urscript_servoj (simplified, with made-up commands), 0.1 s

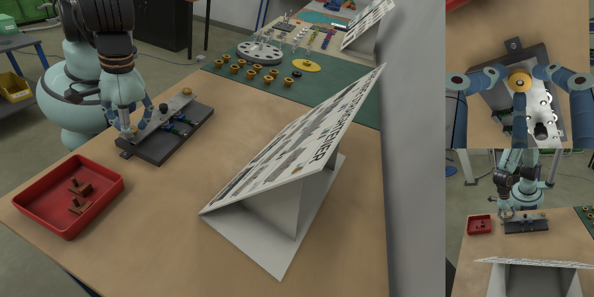R joints 33 6 122 7 44 -168, 303 -201 67, 0 0 -100, -65 76 0, 36, tips 0 -26 147, 22 13 146, -22 13 146. Torso joints 224. Base. Camera 650 -495 423, -26 68 -68, 88 45 12
servoj([0.5721, 0.0977, 2.1306, 0.1288, 0.7737, -2.9374])
rq_move(191)
set_thumb([0.000, -0.026, 0.147])
set_index([0.022, 0.013, 0.146])
set_middle([-0.022, 0.013, 0.146])
set_torso([0.224])
set_base([0.000, 0.000, 0.0000])

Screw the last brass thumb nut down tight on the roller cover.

servoj([0.5722, 0.0977, 2.1305, 0.1289, 0.7737, -2.9358])
rq_move(207)
set_thumb([0.000, -0.019, 0.147])
set_index([0.017, 0.011, 0.146])
set_middle([-0.020, 0.011, 0.146])
set_base([0.000, 0.000, -0.0001])
